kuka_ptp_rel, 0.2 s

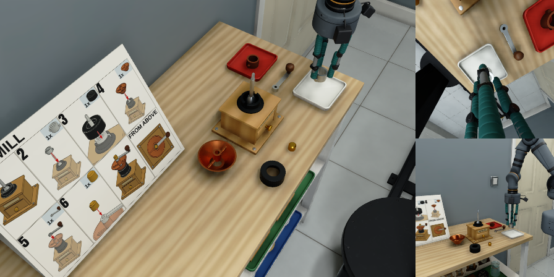R joints 20 -39 27 137 -5 19 -85, 453 32 86, 0 0 -100, 99 16 0, 34. Torso joints 777. Camera 220 864 864, 35 -49 -80, -82 -58 -1

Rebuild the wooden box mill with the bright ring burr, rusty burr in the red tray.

PTP_REL {A1 -3.95, A2 0.98, A3 -4.19, A4 -5.84, A5 -2.92, A6 11.69, A7 -0.21}
GRIP(24.9)
